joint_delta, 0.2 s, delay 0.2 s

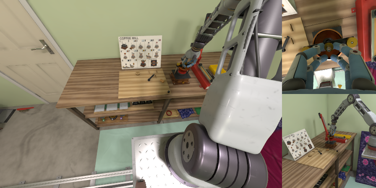R joints 24 44 92 5 32 72, 806 -255 183, 21 -4 -98, -17 -99 1, 19, tips 18 -18 147, 18 18 147, -18 11 145, -18 -11 145. Torso joints 550. Base. Head -6 54. Camera 195 183 672, 58 -6 -81, -10 -99 0

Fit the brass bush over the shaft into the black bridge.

R500505500501495499485t500506498i500493498m500500500r500500500 E500500
